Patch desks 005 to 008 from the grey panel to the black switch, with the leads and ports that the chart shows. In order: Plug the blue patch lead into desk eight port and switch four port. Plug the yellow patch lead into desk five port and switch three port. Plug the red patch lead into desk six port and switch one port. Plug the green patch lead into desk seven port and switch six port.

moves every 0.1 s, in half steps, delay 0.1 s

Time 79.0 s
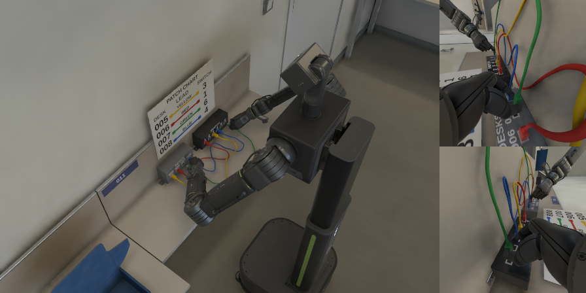C550 R504875602442568544440500420003t514529603i513551605m506538553r491536547l482535543e600797599 L454876536440567544441500419004t513472604i513448605m506463555r492465549l482466545e473806436

R500500500 L497498500498502501500
R497500502501500502500 L494498502498504501500
R494502505 L488498504497508502500
R492502509500500503500 L485498507497508502500
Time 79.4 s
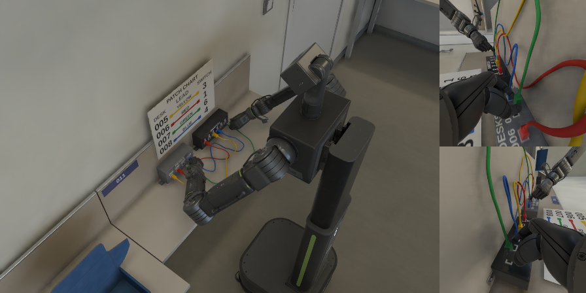C550 R504876602441568544440500420003t514529603i513551605m506538553r491536547l482535543e600797599 L453876536440567545440499420004t513472604i513448605m506463555r492465549l482466545e473805437

R490502510 L486496508498508501500
R490500507 L486496508
R492500506 L489496509
R491498505 L489498506
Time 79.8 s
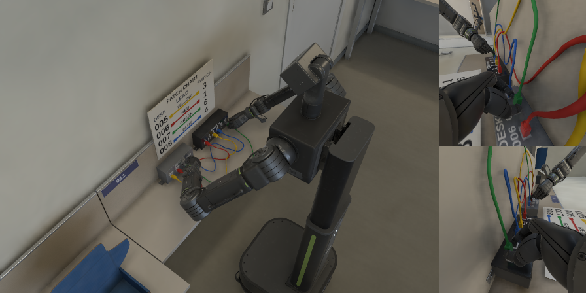C550 R502876604441567544440499420003t514529603i513551605m506538553r491536547l482535543e598797599 L451876538442567546436498423004t513472604i513448605m506463555r492465549l482466545e470802440

R491496505 L491496505
R492496506 L491496505
R494496505 L491494505498500501500
R494496505t499510497 Lt499493498i501507498
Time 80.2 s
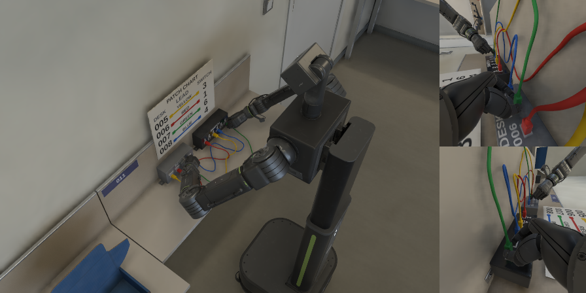C550 R501876605441567544440499420003t515529603i513551605m506538553r491536547l482535543e596797599 L449875539442567547436498423003t514472604i513448605m506463555r492465549l482466545e469801442

L494498502t499492498i501508498m500500499r500500499l500500499
R495498504 Lt499495499i501506499
Lt499494498i501507498
Lt499492498i501509498
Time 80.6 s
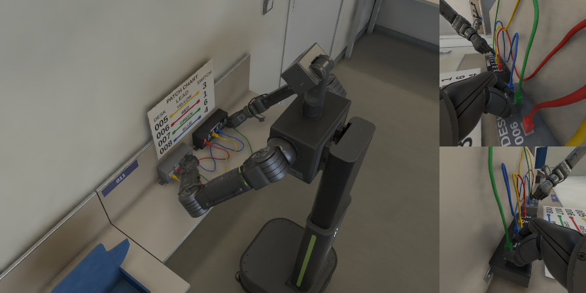C550 R501875605441568544440499420003t515529603i513551605m506538553r491536547l482535543e595797599 L449875539441567546436497423003t513471604i513448605m506463554r492465549l482466544e468800443

Lt499491497i501510497m500499499r500499499
Lt499489496i501511496l500499499
R498498504t499518493i503481492r500500501 L496500501500500500500t500482493i503518493
R499498508t500525489i505475488 L493498500t502473487i505526487
